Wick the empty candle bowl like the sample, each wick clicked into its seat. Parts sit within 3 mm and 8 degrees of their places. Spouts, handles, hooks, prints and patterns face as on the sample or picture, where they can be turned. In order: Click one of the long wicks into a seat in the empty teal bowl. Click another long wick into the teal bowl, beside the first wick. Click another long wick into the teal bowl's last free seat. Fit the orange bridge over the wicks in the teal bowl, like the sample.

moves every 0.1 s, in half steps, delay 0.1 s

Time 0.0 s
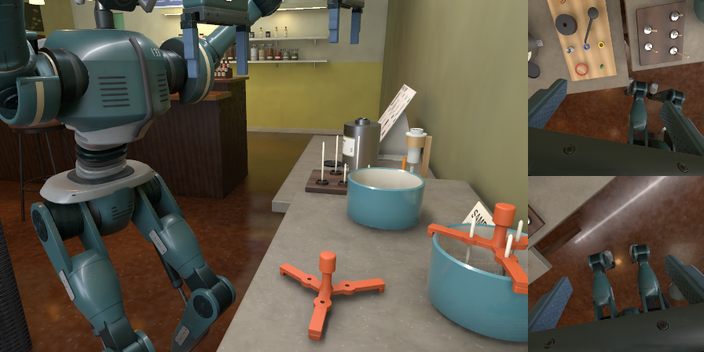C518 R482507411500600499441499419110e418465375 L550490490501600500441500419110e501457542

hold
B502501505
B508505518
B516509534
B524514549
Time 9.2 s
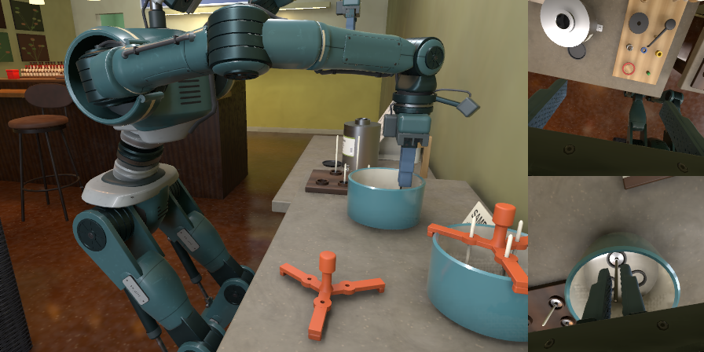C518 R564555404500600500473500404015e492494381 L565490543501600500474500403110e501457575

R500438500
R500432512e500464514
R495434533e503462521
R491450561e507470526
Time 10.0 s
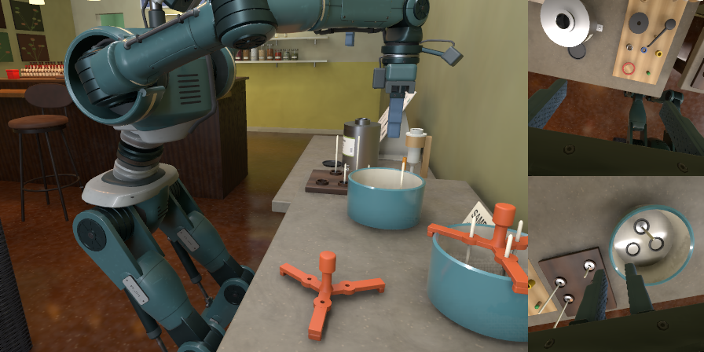C518 R562536422500600500474500403022e494484390 L565490543501600500474500403110e501457575

R488502604
R488506604
R487510601
R489518588
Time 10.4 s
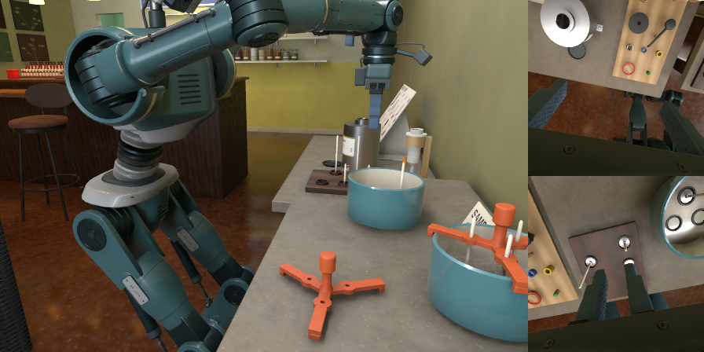C518 R559537445500600500474500403022e499483401 L565490543501600500474500403110e501457575

R492526557
R495524530
R500512512
R501502503
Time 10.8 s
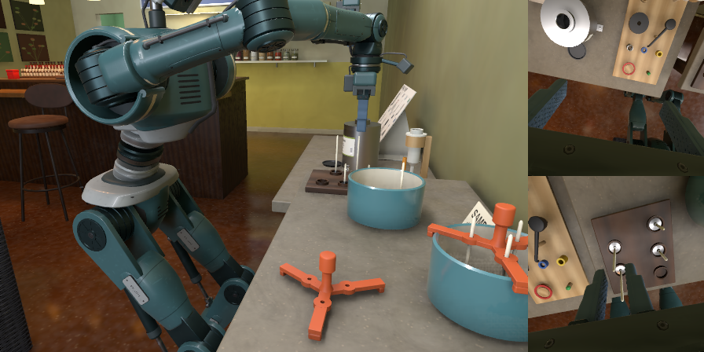C518 R557541459500600500474500403022e501485409 L565490543501600500474500403110e501457575

hold
hold
hold
R501522498
R502544497e504514498
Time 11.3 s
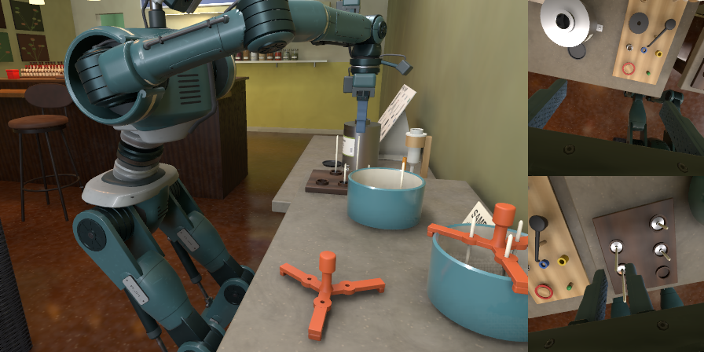C518 R557542459500600500474500403022e501485409 L565490543501600500474500403110e501457575

R502554497
R500550500
R500538500
R500524500
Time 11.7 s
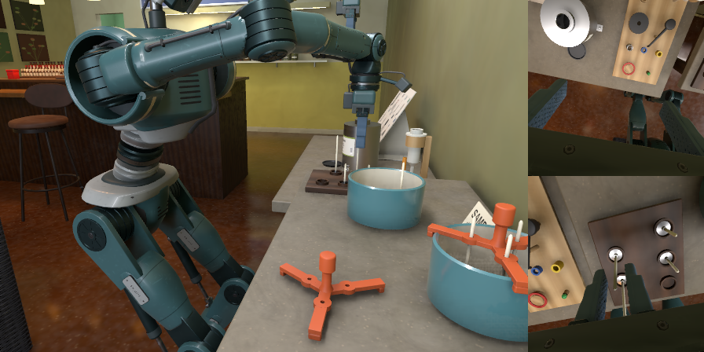C518 R557552459500600500474500403022e502489409 L565490543501600500474500403110e501457575

R500512500
hold
hold
R500500500500500500478
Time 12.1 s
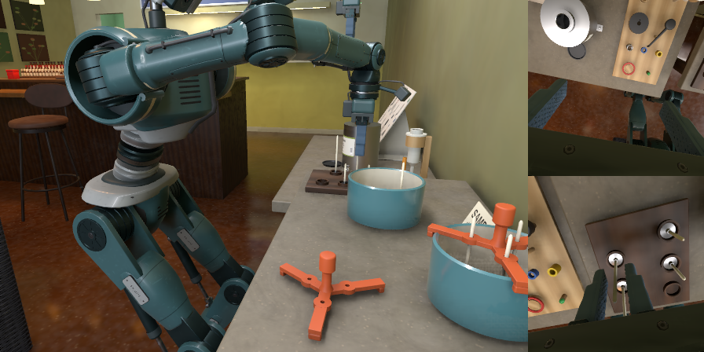C518 R557555459500600500474500403022e503491408 L565490543501600500474500403110e501457575

hold
hold
hold
hold
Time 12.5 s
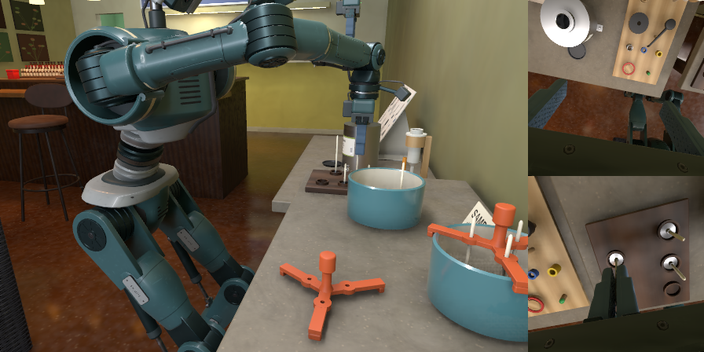C518 R557555459500600500474500403004e503491408 L565490543501600500474500403110e501457575

hold
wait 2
R499476497
R500450493
R498426473
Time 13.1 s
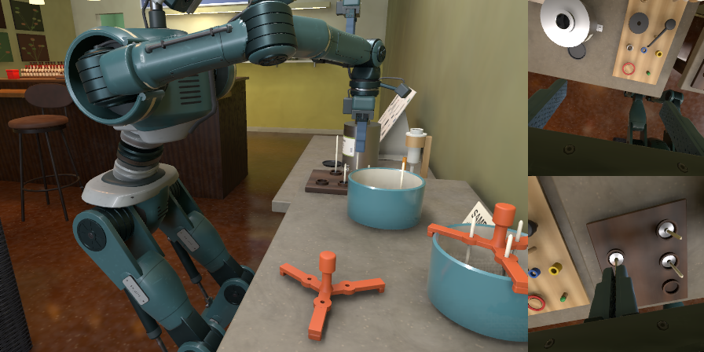C518 R558554459500600500474500403003e503490408 L566491543501600500474500403110e501457575

R495418452
R493428426
R490448408
R491468396e466482431
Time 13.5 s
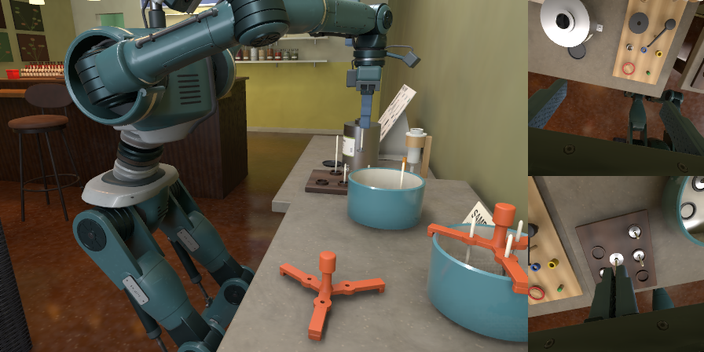C518 R556536446500600500474500403003e499483401 L565490543501600500474500403110e501457575

R491484392e463490431
R491496389e462496433
R491502389e463504436
R491504392
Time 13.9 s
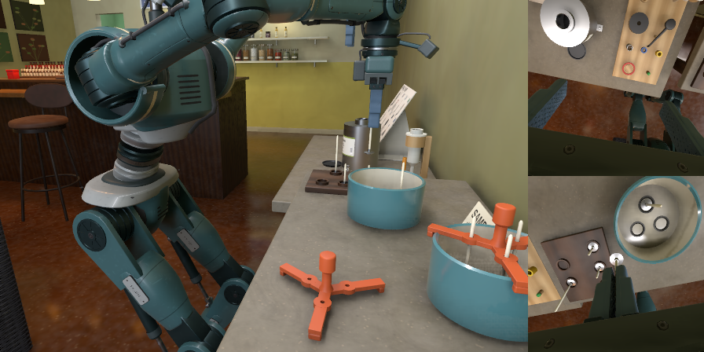C518 R554533423500600500474500403003e491480386 L565490543501600500474500403110e501457575

R491508399
R493514419
R495518445
R498512473498500499500
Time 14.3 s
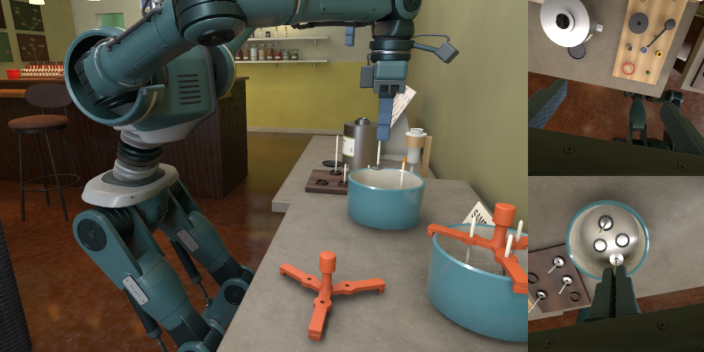C518 R552535403499600500474500403003e484483375 L565490543501600500474500403110e501457575

R500504493
R500500500
hold
R500504500
R502532501
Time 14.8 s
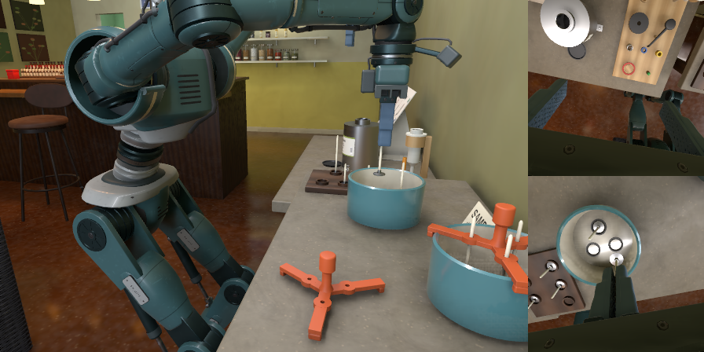C518 R552537401500600500474500403003e482484373 L565490543501600500474500403110e501457575

R502562501
R502576501
R502572501
R499552502
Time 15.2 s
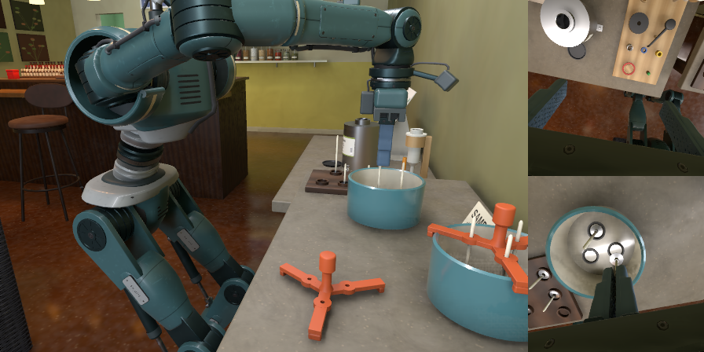C518 R552547401500600500474500403003e483489372 L565490543501600500474500403110e501457575

R500534500
R500524500e502504501
R500520500
R500518500
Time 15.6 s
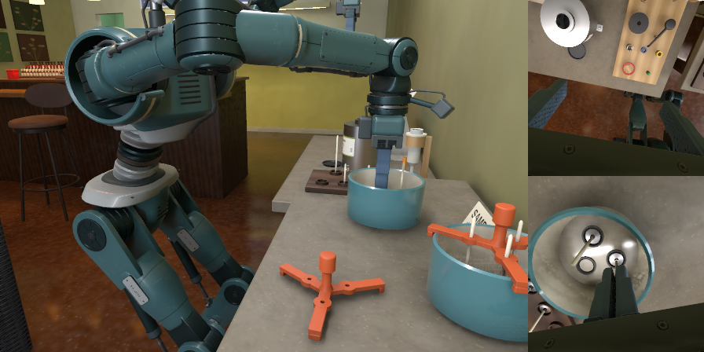C518 R552556401500600500474500403003e484492371 L565490543501600500474500403110e501457575

R501522498
R501522498
hold
hold
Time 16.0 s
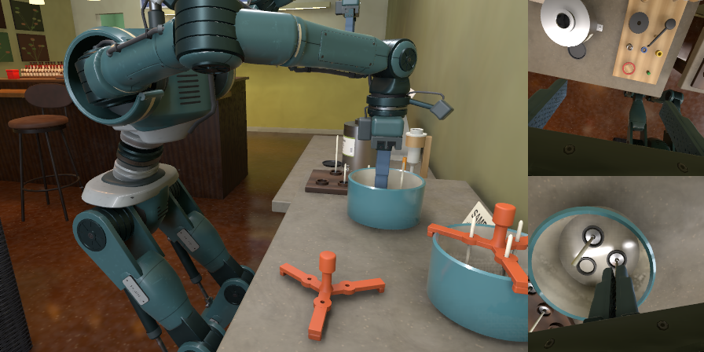C518 R552556401500600500474500403003e484492371 L565490543501600500474500403110e501457575

R501510498
R501500498
R501496498
hold
hold
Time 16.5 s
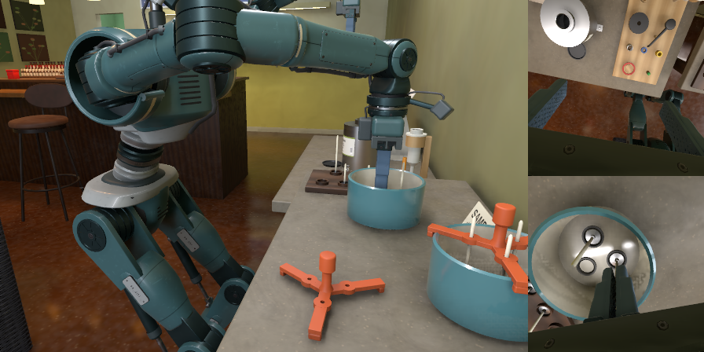C518 R552556401500600499474499403003e484492371 L565491543501600500474500403110e501457575

hold
R500496500500502500510
R500496500501502498509
R499498502
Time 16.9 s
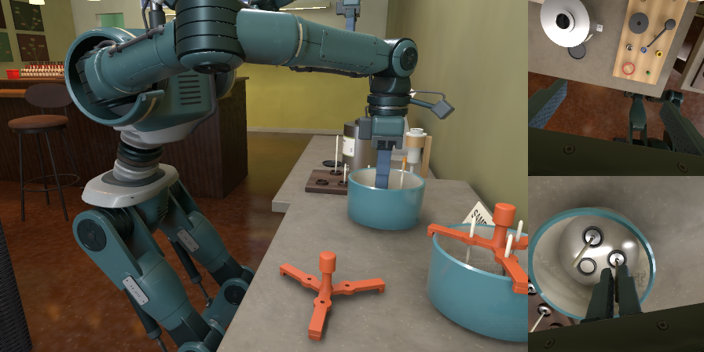C518 R552556401500600499473499404012e484492371 L565490543501600500474500403110e501457575

R499502502502500501500
R500500500501500503510
R500486500
R500466500
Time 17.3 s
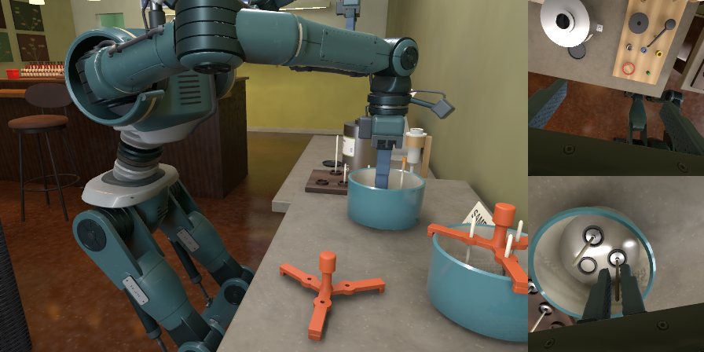C518 R552556401499600500473500404016e484492371 L565490543501600500474500403110e501457575

R500446500
R499436502
R497434519
R496442540
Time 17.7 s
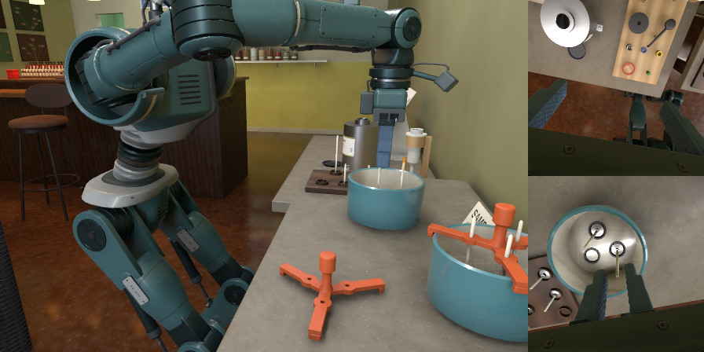C518 R552544402500600500473500404022e483488372 L565490543501600500474500403110e501457575

R493462567e511472526
R489484588e517476532
R488496597
R488500599
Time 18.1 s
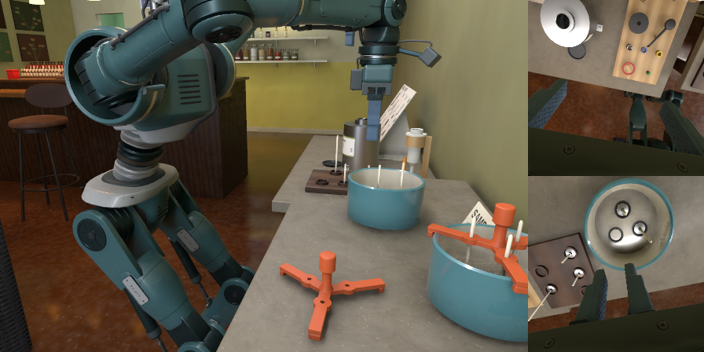C518 R550537417500600500473500404022e486482377 L565490543501600500474500403110e501457575

R488500599
R488502599
R489502598
R489504598
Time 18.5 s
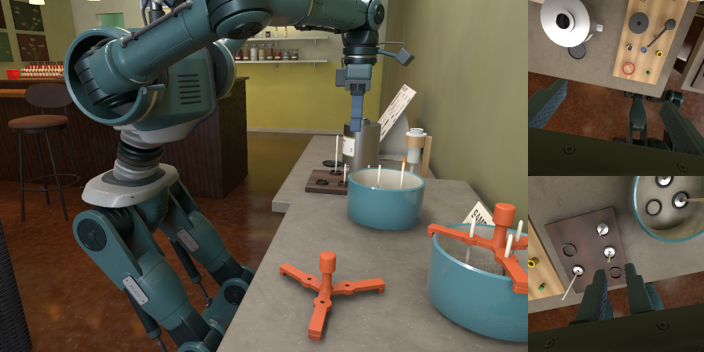C518 R548537439500600500473500404022e492480387 L565490543501600500474500403110e501457575

R489508595e523494560
R489514588
R494520565
R496526540
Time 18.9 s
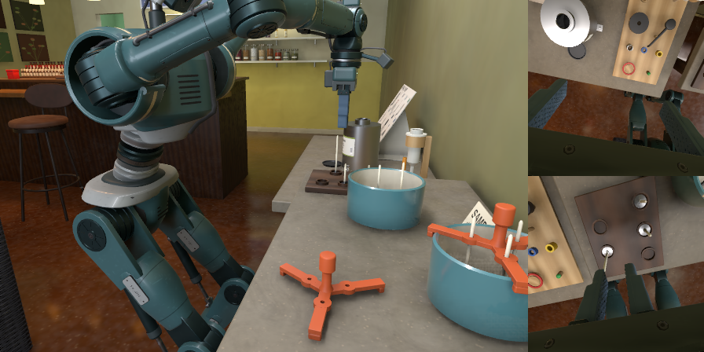C518 R546539459500600500473500404022e497480400 L565490543501600500474500403110e501457575

R499518516
hold
R500500500
hold
R500504500
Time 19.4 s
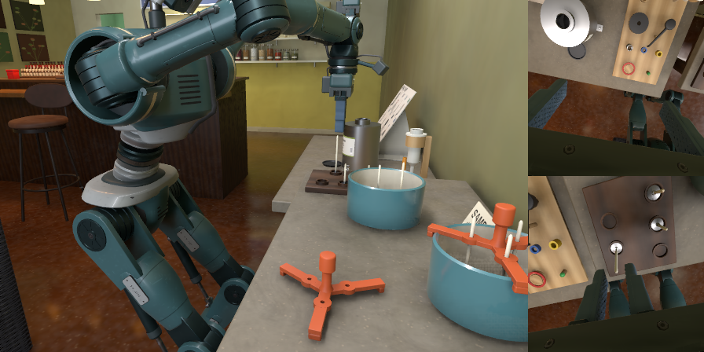C518 R546542462500600500473500404022e499481404 L565490543501600500474500403110e501457575

R500522500
R500540500
R500550500
R500550500
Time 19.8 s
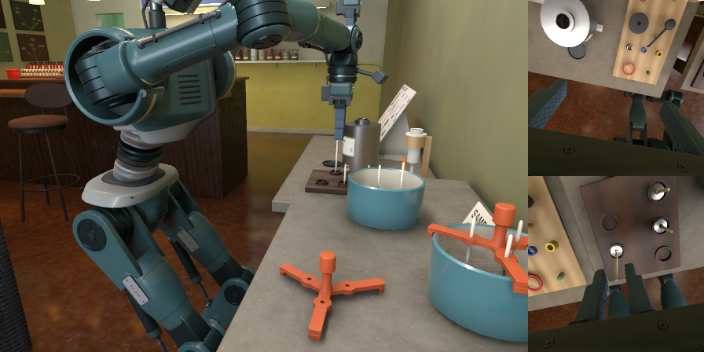C518 R546548462500600500473500404022e499484404 L565490543501600500474500403110e501457575

R500540500
R500524500
R500510500
R500504500
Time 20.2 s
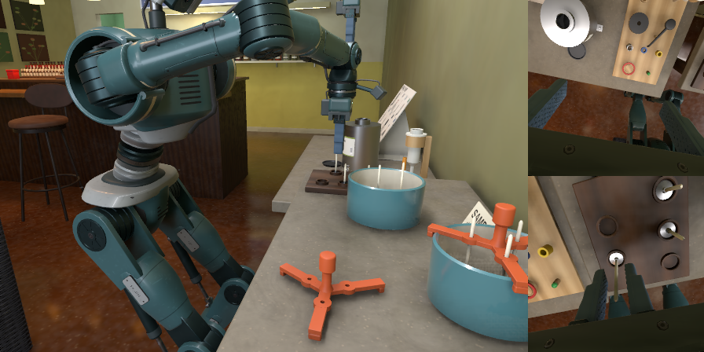C518 R546555462500600500473500404022e501488403 L565490543501600500474500403110e501457575

hold
R500500500500500500478
hold
hold
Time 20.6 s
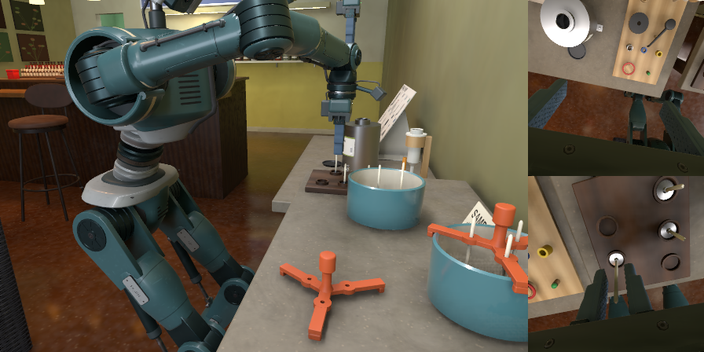C518 R546555462500600500473500404016e501488403 L565490543501600500474500403110e501457575

hold
hold
hold
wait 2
R499480497
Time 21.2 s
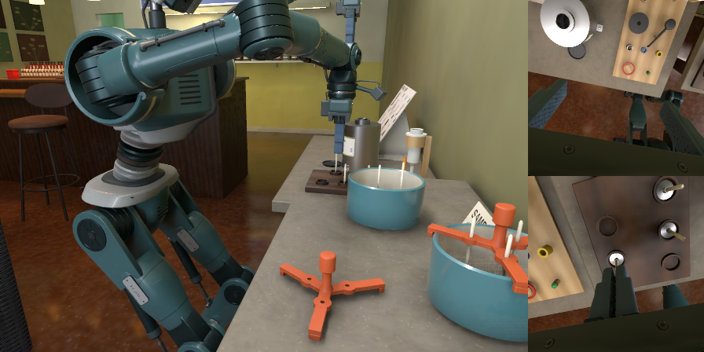C518 R546555462500600500473500404003e501488403 L565490543501600500474500403110e501457575

R500456493
R503434481
R507424464e481462481
R512430441e477466469
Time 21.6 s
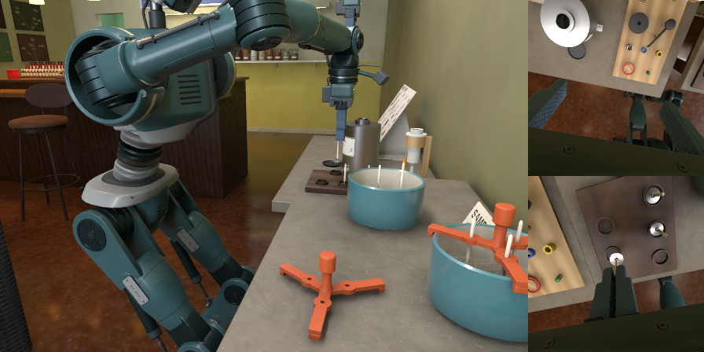C518 R546547460500600500473500404003e499484402 L565490543501600500474500403110e501457575

R516446424e477478459
R519464412
R519480405
R520492403
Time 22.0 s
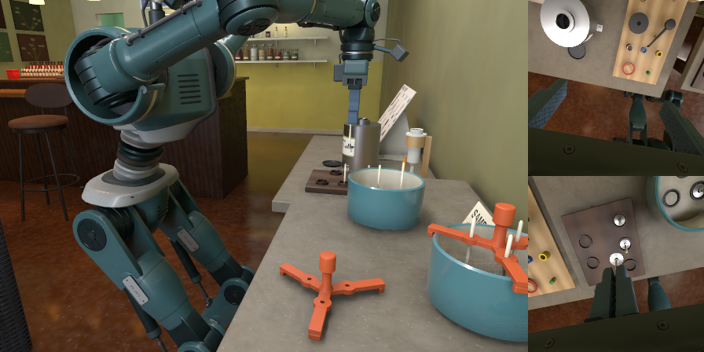C518 R549534442500600500473500404003e494479393 L565490543501600500474500403110e501457575

R520498403
R520504403
R519510412
R514516430
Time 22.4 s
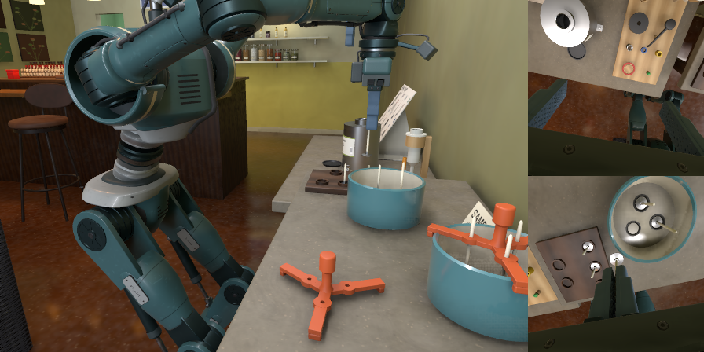C518 R553534421500600500473500404003e490481383 L565490543501600500474500403110e501457575

R509516456
R504512479
hold
hold
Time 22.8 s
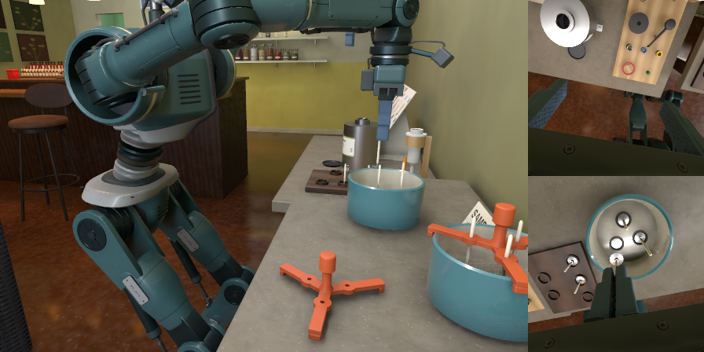C518 R555537413499600500473500404003e488484379 L565490543501600500474500403110e501457575

hold
R502530501e499508497
R503560499e500516496
R501574498e503528492
R500570500
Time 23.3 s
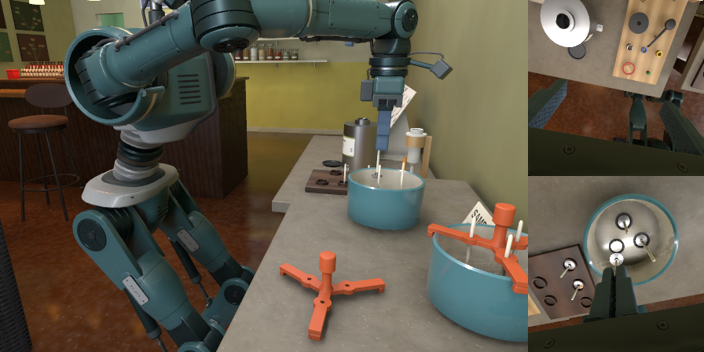C518 R555543413500600500473500404003e488486379 L565490543501600500474500403110e501457575

R500554500
R500534500
R500522500
R500518500
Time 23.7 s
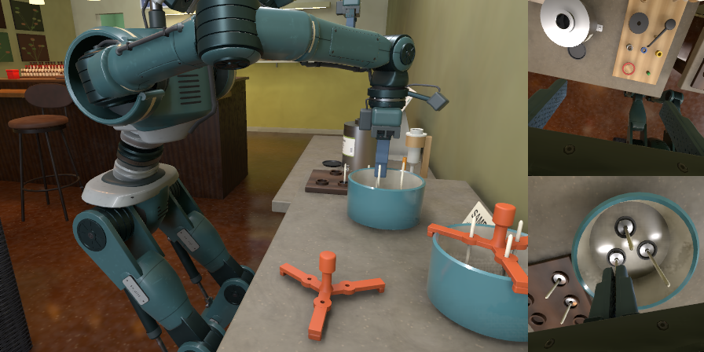C518 R555554413500600500473500404003e489491378 L565490543501600500474500403110e501457575

R500516500
R500520500
hold
hold
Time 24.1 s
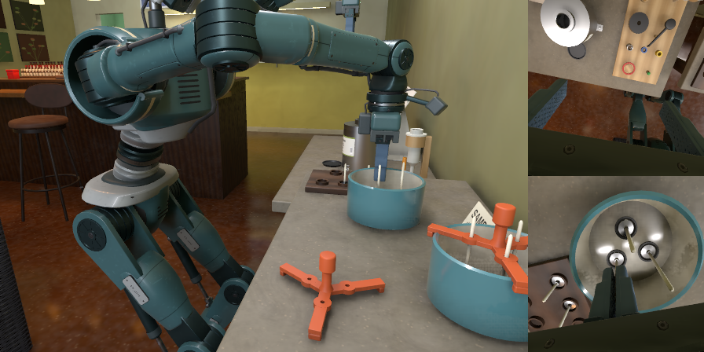C518 R555556413500600500473500404003e490492378 L565490543501600500474500403110e501457575

hold
R501508498
R500498500
R500496500
hold
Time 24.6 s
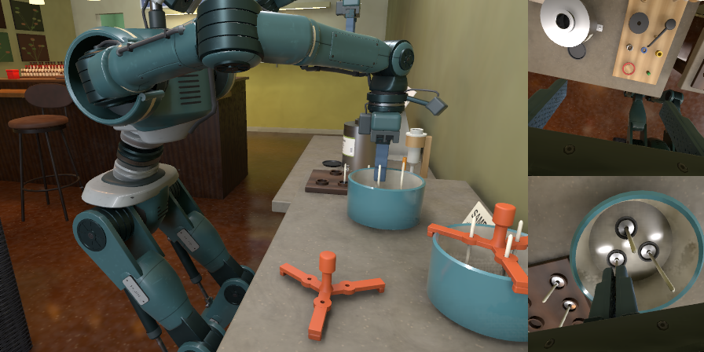C518 R555556413500600500473499404003e490492378 L566491543501600500474500403110e501457575

hold
hold
R500496500501500498510
R500496500501500498509
hold
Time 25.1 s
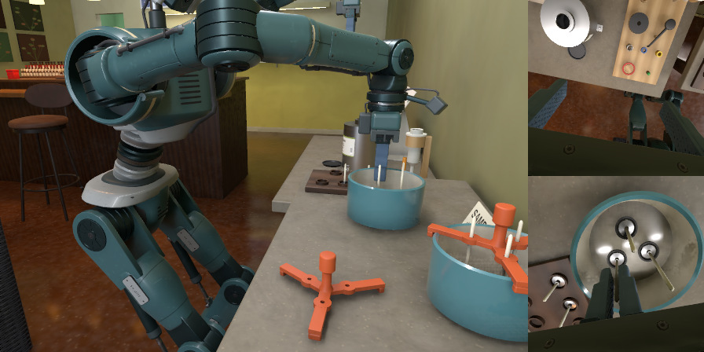C518 R555556413500600500473500404012e489492378 L565490543501600500474500403110e501457575

hold
R500498500500500500510
R500484500
R498468499
R498448499
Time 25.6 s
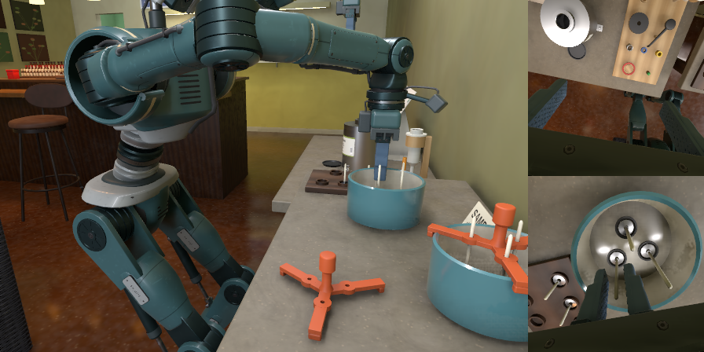C518 R555554413500600500473500404022e489491378 L565490543501600500474500403110e501457575

R498436496499500502520
R490434479500502500500
R478446457500504500500
R466472431500506500500e454484456
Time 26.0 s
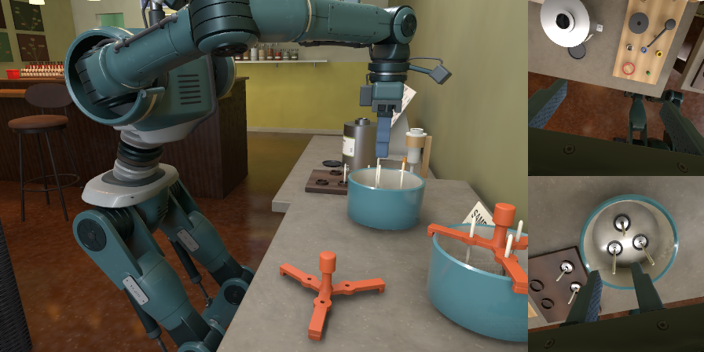C518 R554542411500600500473500404040e487486377 L565491543501600500474500403110e501457575

R458498414500508500500e447496446
R454514406499510502500e440508442
R455516407500510500500e440514445
R454518406500510500500e440516449
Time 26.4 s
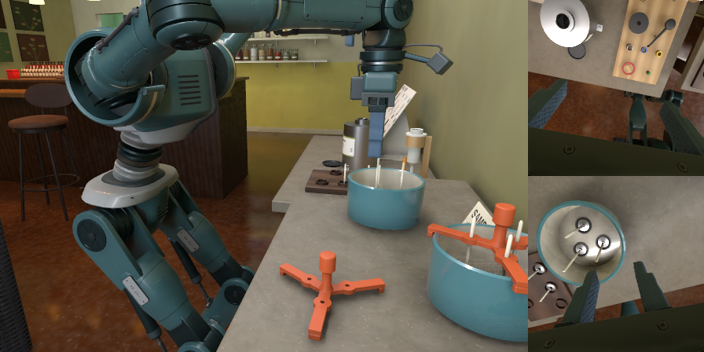C518 R546539394500600500467500406042e476485366 L565490543501600500474500403110e501457575

R453518408500510500500e440514457
R454516409499508502500
R457516408499508502500
R455516407500510500500
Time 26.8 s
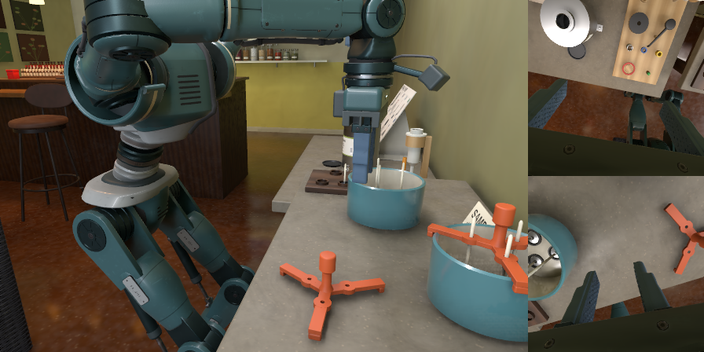C518 R535543373500600500461500408042e462488356 L565490543501600500474500403110e501457575

R454518406500510500500
R454524409500508500500
R459528419500508500500
R469532437497508501500
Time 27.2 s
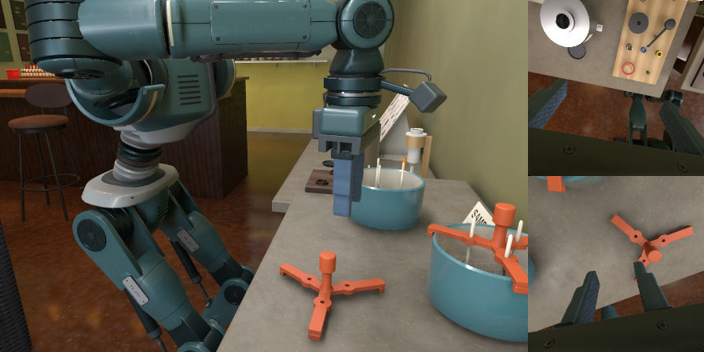C518 R526546356500600500455501411042e450493350 L565490543501600500474500403110e501457575

R483532463e484508495
R494520484500502500500e494500498
hold
hold
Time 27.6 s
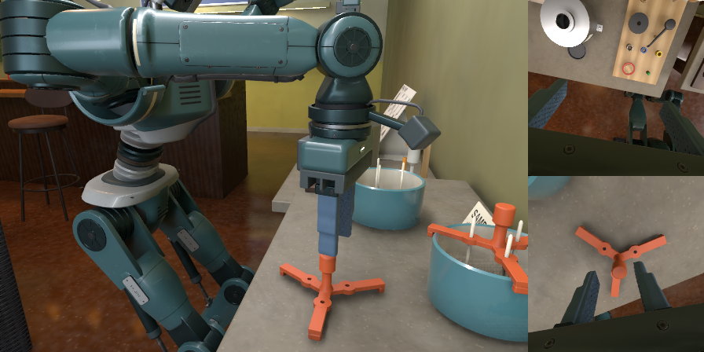C518 R520553344500600500451500413042e446495348 L565490543501600500474500403110e501457575

R500500500
R500506500
R496530500
R493554500
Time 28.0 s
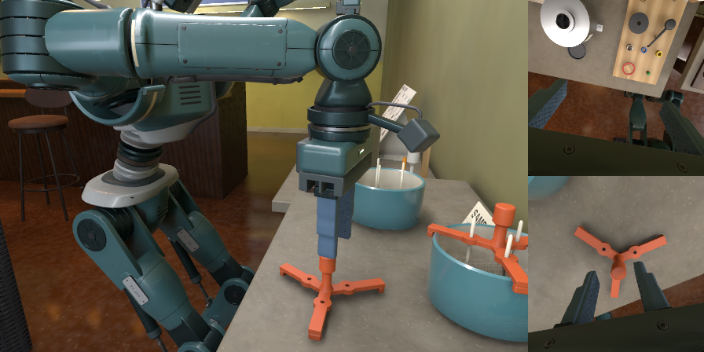C518 R520554344500600500451500413042e446496348 L565490543501600500474500403110e501457575

R493548500
R497526501
R500510500
hold
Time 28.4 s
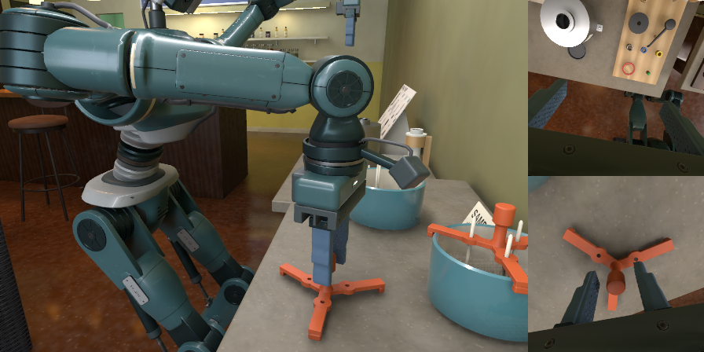C518 R519563344500600500451500413042e445498348 L565490543501600500474500403110e501457575

R500500500
R500500500500500500460
R500500500500500500460
R500500500500500500460
hold
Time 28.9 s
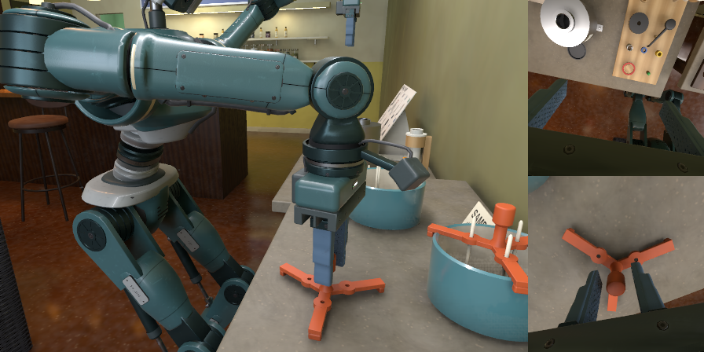C518 R519563344500600500451500413032e445499348 L565490543501600500474500403110e501457575

hold
hold
hold
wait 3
R502478501
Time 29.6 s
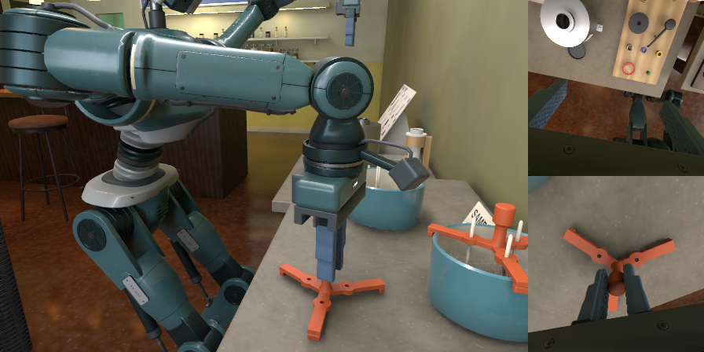C518 R519563344500600500451500413018e445499348 L565490543501600500474500403110e501457575

R502452504
R509428515500504500500
R517416530500506500500
R527416546500510500500e529462514
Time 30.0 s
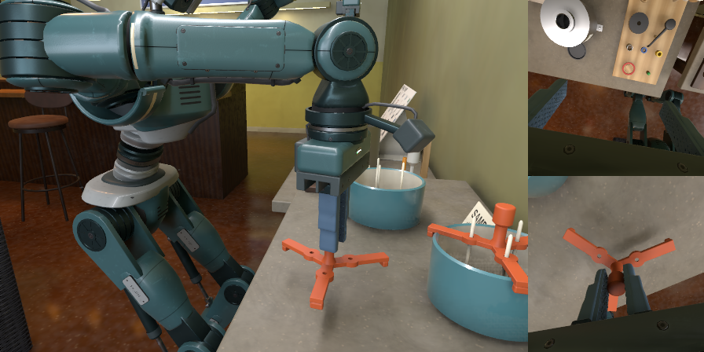C518 R521552346500600500449500414018e445496348 L565490543501600500474500403110e501457575

R535430561499512502500
R542446572499514502500
R548462581502516501500
R550474585502518501500
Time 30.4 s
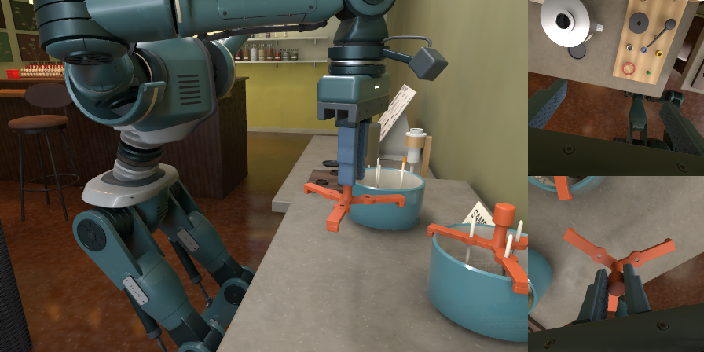C518 R528538358500600499443499418018e453489352 L565490543501600500474500403110e501457575

R552482589501518498500
R552488589501518498500e556476539
R552490589500518500500
R552488589500520500500
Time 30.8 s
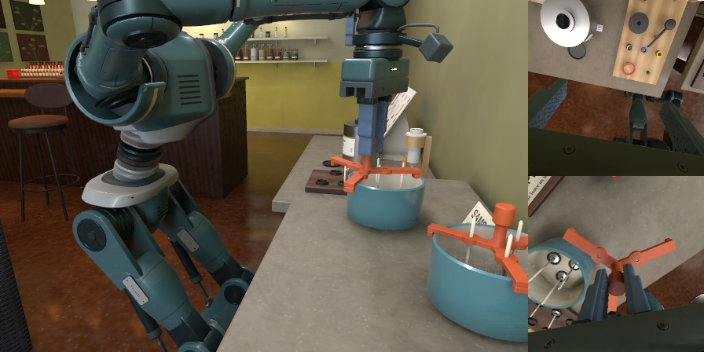C518 R539534377500600500432500427018e466484360 L565490543501600500474500403110e501457575

R552492589500520500500
R552494586500518500500
R549496582501516498500
R539504565501512498500
